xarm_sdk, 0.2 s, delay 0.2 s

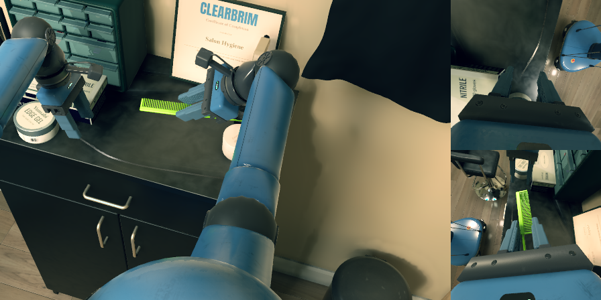R 692 -13 175, 4 73 -68, 95 19 26, 26. L 670 219 65, 0 -26 -97, -100 -1 0, 50. Camera 14 -237 935, 61 12 -78, 28 -96 6
right.set_servo_cartesian([691.8, -13.1, 175.0, 159.4, -43.2, 115.5])
right.set_gripper_position(238)
left.set_servo_cartesian([669.8, 218.6, 64.8, 179.8, -14.8, -89.3])
left.set_gripper_position(457)

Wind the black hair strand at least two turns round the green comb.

right.set_servo_cartesian([691.9, -12.9, 175.0, 159.3, -43.2, 115.5])
right.set_gripper_position(4)
left.set_servo_cartesian([667.6, 204.7, 30.0, 179.8, -14.8, -89.3])
left.set_gripper_position(185)
